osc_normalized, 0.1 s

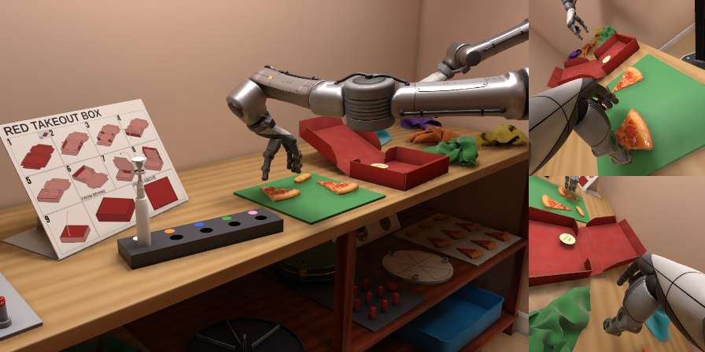R 583 -406 1033, 0 0 -100, 84 54 0, 46, tips 12 8 133, 16 94 135, 7 47 80, -11 43 71. L 745 250 957, 0 -2 -100, 25 97 -2, 91, tips 10 3 134, 25 -105 135, 6 -105 135, -11 -105 132. Base. Camera 23 1378 1360, 54 -79 -30, -82 -57 0

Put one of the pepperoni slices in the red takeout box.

[0.000, 0.000, 0.000, 0.000, 0.000, 0.000, 0.12, 0.000, 0.000, 0.000, 0.000, 0.000, 0.000, 0.000, 0.000, 0.000, 0.000, 0.000, 0.000, 0.002, 0.002, -0.095, -0.002, 0.002, -0.006, -0.75, 0.000, 0.000, 0.000, 0.000, 0.000, 0.000, 0.000, 0.000, 0.000, 0.000, 0.000, 0.000, 0.000, 0.000, 0.000]
